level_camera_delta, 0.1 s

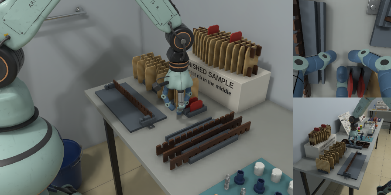R 82 498 749, 0 100 -1, -11 1 99, 21, tips 0 -19 147, 17 10 146, -16 9 147. Base. Camera 579, -3 52 86, 100 5 0

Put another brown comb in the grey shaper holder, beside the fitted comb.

R526500474500481500499t500500500i500500499m500500500
